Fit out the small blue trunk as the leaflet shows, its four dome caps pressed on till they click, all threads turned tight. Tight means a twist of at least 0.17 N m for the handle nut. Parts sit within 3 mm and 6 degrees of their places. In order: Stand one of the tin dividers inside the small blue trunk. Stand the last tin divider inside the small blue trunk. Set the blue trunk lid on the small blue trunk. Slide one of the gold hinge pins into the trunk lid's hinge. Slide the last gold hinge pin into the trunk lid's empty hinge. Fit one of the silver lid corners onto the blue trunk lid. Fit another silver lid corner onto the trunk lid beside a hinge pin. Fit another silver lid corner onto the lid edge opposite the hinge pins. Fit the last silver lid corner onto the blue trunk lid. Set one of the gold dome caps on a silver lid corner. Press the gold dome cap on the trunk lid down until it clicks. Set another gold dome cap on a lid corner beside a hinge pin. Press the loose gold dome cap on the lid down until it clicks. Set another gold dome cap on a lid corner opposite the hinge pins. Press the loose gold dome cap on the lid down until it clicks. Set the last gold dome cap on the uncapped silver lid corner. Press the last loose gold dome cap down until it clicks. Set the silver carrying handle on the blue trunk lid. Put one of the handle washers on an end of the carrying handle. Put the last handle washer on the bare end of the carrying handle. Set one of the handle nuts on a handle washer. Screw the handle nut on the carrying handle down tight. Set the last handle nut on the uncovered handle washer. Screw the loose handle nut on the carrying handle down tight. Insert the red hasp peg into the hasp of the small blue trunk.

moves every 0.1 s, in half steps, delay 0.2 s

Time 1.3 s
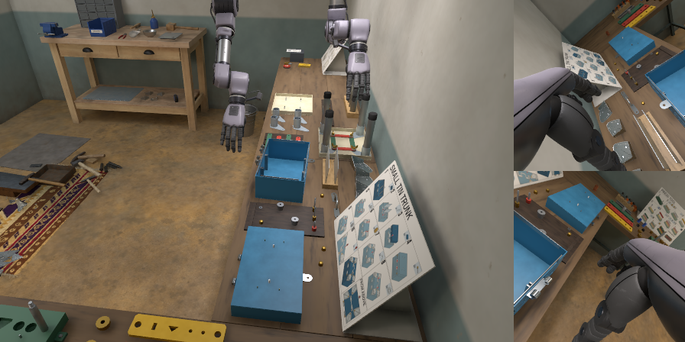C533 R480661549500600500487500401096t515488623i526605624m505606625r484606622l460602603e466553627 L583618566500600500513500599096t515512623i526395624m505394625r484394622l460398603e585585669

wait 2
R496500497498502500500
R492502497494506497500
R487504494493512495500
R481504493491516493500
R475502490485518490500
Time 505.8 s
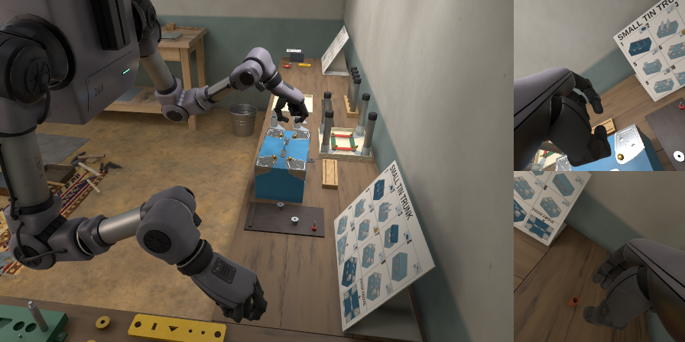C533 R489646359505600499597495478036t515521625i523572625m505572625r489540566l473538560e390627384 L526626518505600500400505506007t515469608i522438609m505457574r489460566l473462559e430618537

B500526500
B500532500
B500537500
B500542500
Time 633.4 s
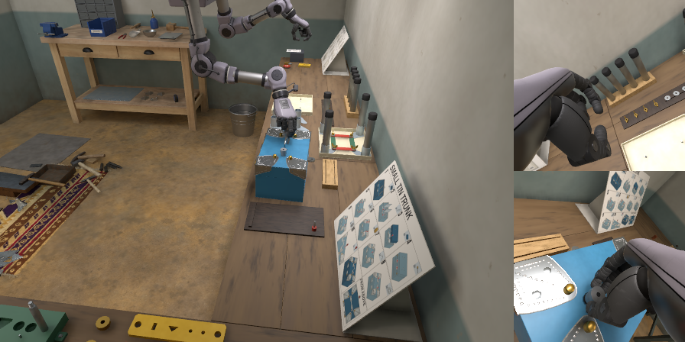C533 R528663572499600500533500406020t515528624i522563626m505564626r488543556l472540551e442608619 L557616752505600500400505505007t515469608i522438609m505457574r489460566l473462559e457601767

R500500502500478500500t500497500i500502500m500502500
R500500500500454500500t500496500i501506499m500505499r500499503l500499502
R498500500500426500500t500497500i501506500m500505499r500499505l500499504
R498500500500404500500i500503500m500503500r500499505l500499504
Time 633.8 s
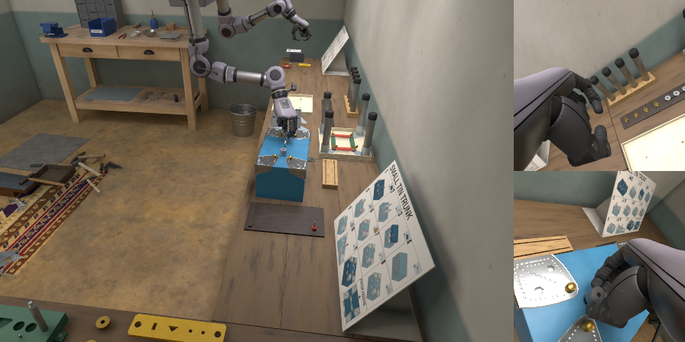C533 R528663572498600499549500413025t515526624i522566625m505566625r488542556l472540551e439608617 L557616752505600500400505505007t515469608i522438609m505457574r489460566l473462559e457601767

R498500500502394500500r500499506l500499505
R500498498502394500500r500499505l500499504
R500498498502394500500r500499504l500499504
R500498500502392500500
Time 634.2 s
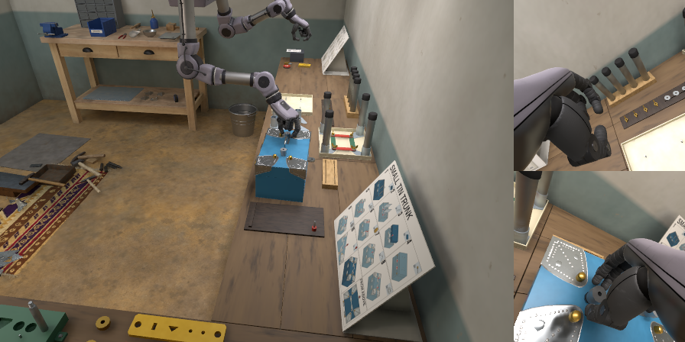C533 R528663572498600498595501469030t515525624i522569625m505569625r489541564l473538557e429606603 L557616752505600500400505505007t515469608i522438609m505457574r489460566l473462559e457601767

R500498500502392500500
R500498498504392499500
R500498498504390499500
R500496498504390499500
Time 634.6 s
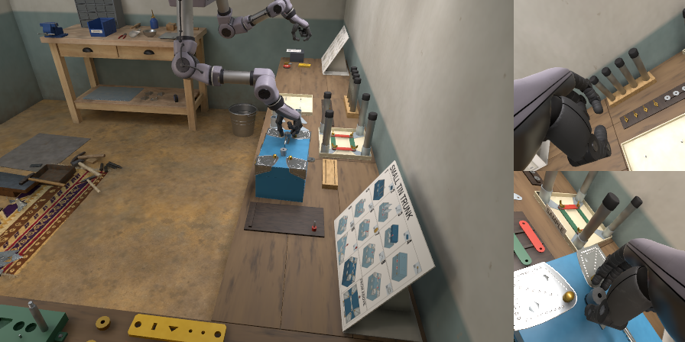C533 R528663572499600497588502547030t515524624i522569625m505569625r489540566l473538559e433600585 L557616752505600500400505505007t515469608i522438609m505457574r489460566l473462559e457601767

R500496500502392502500
R500498498502392502500
R500498500502394502500
R500498500500390502500
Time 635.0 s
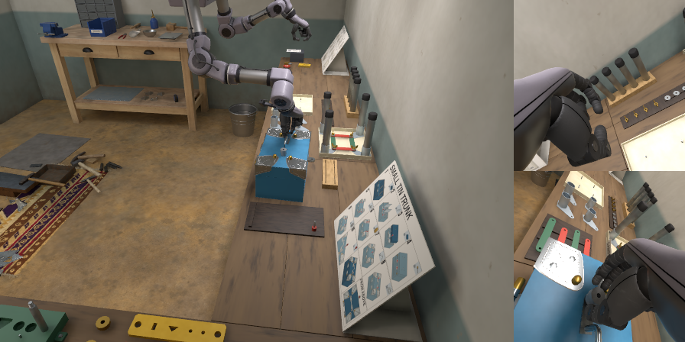C533 R528663572501600498527501596030t515524624i522569625m505569625r489540566l473538559e453595582 L557616752505600500400505505007t515469608i522438609m505457574r489460566l473462559e457601767

R500498500501392504500
R500498500501396504500
R500498500499416504500
R500500502499438504500
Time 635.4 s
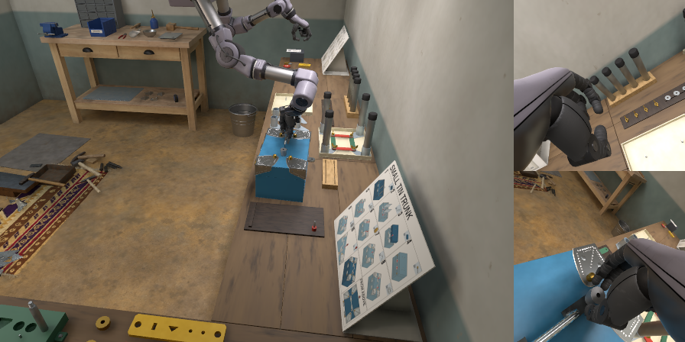C533 R528663572502600501450501587030t515524624i522569625m505569625r489540566l473538559e478589590 L557616752505600500400505505007t515469608i522438609m505457574r489460566l473462559e457601767

R500500500498466502500
hold
R498500500498498502500
hold
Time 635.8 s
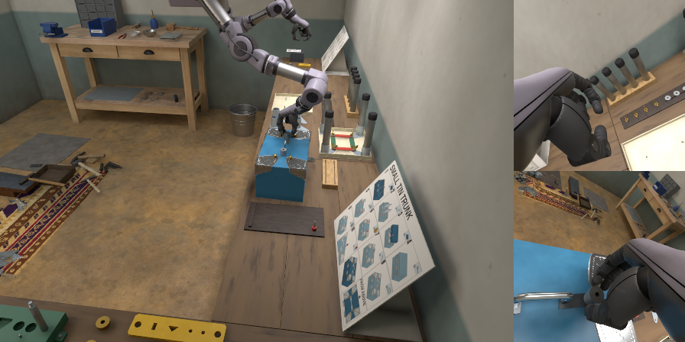C533 R528663572501600501427500569030t515524624i522569625m505569625r489540566l473538559e485586595 L557616752505600500400505505007t515469608i522438609m505457574r489460566l473462559e457601767

hold
R500498498t500501500i500498500m500498500
Rt500504500i500495500m500495500
Rm500495500
Rt500504500i499495500m500495500
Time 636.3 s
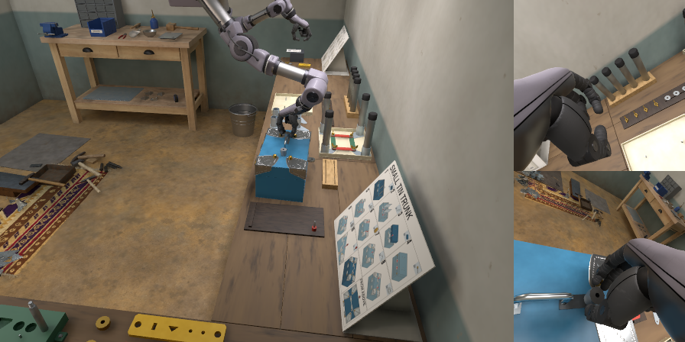C533 R527663572500600500427500568028t515525624i522568625m505568625r489540566l473538559e485585595 L557616752505600500400505505007t515469608i522438609m505457574r489460566l473462559e457601767

Rt500499500i499495500m500495500
Ri499495500m500495500
Ri500499500m500494500
R500500500500504500500m500494499
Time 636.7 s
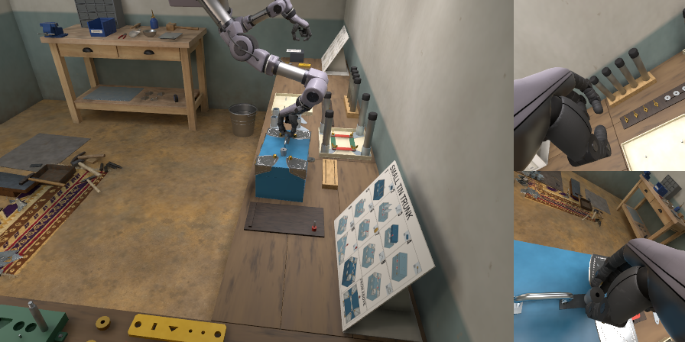C533 R528663572500600500427500568021t515526624i522562626m505562626r489540566l473538559e485585595 L557616752505600500400505505007t515469608i522438609m505457574r489460566l473462559e457601767

R500500500500522500500t501504500i500496499m500498499
R500500500500546500500t501510498i499493498m500497497r500500498l500500499
R502500498500574498500t501514497i499491498m500495497r500500497l500500497
R502500500500596498500t502515496i499492497m500494497
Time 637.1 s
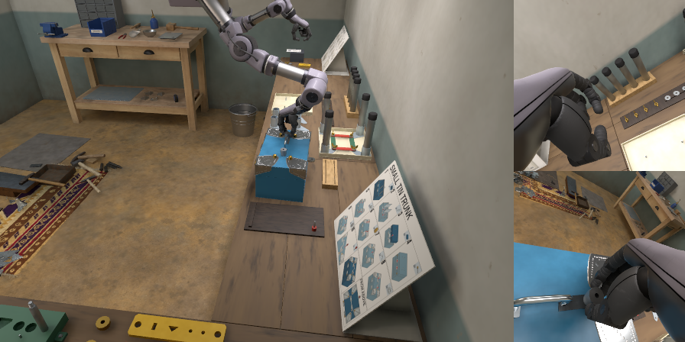C533 R528663572500600500436500576019t515526624i522561626m505559626r489540566l473538559e482587593 L557616753505600500400505505007t515469608i522438609m505457574r489460566l473462559e457601767

R500500500500606500500t502516496i499490497m500493497r500500497l500500498
R500500500502608500500r500500497l500500498
R500500500502608498500m500493497l500500498
R500500500502608498500t503516495r500501497l500500498
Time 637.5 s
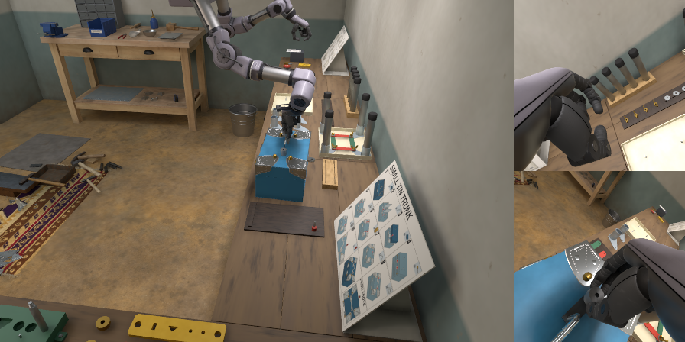C533 R528663572500600499501501600016t514528624i522560626m505558625r489540562l473538556e461594584 L557616752505600499400505505007t515469608i522438609m505457574r489460566l473462559e457601767

R500500500502606498500
R500500500502610498500r500501497l500501498
R498500500500608498500
R498500502499608496500
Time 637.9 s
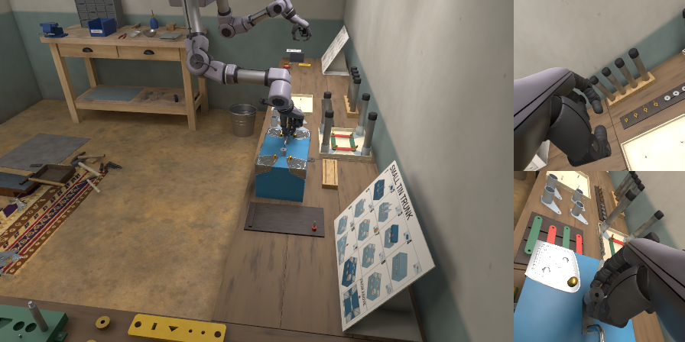C533 R528663572499600499572501569016t514528624i522560626m505558625r488541558l473538554e437598582 L557616752505600499400505505007t515469608i522438609m505457574r489460566l473462559e457601767

R500500502499608496500i499490496r500501499l500501498
R500500502500608498500
R500500502498608500500
R500500502498608500500
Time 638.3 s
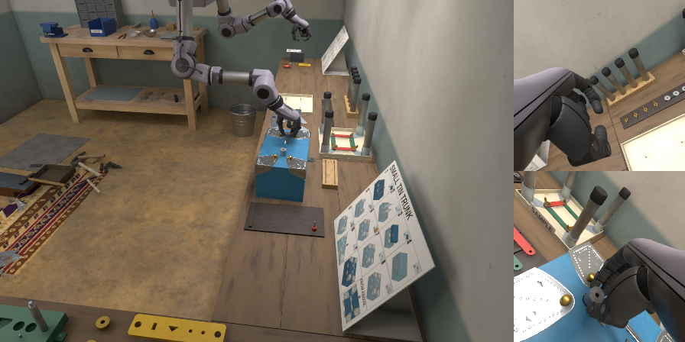C533 R528663571500600500600500496016t514528624i522560626m505558625r488542556l472539552e428604597 L557616752505600500400505505007t515469608i522438609m505457574r489460566l473462559e457601767

R500500502498608500500
R500500502498606500500
R502500502498588500500
R503498504498560500500
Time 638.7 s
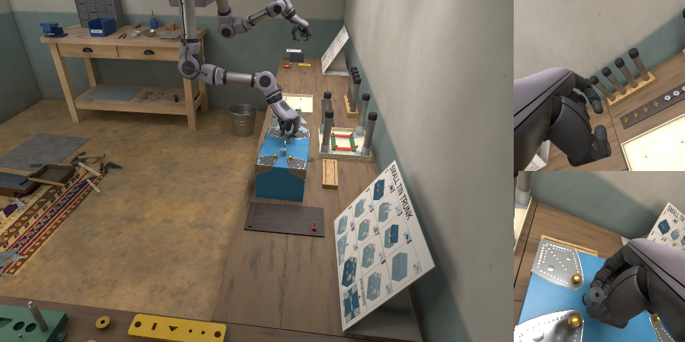C533 R528663571499600501566501425016t514528624i522560625m505558625r488542556l472540551e436608614 L557616752505600500400505505007t515469608i522438609m505457574r489460566l473462559e457601767

R503498504498534500500t505516496l500501500
R502498502498512500500
hold
hold
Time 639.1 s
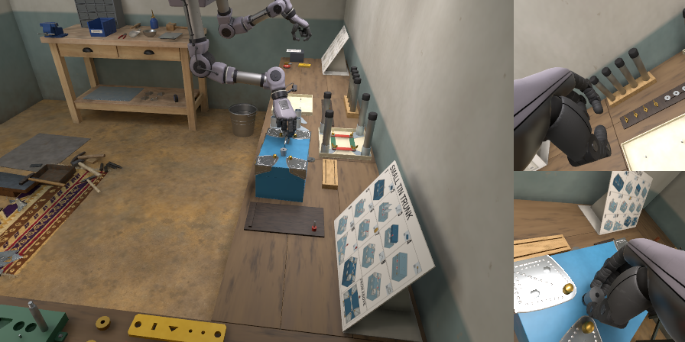C533 R528663571500600500534500406016t514528624i522560625m505558625r488542556l472540551e442608618 L557616752505600500400505505007t515469608i522438609m505457574r489460566l473462559e457601767

Rt502508498i500495499m500497499
Rt499500500i500499500m500500501
Rt500499500i500501500m500501500
R502498502
Rt501499499i500501499m500501499
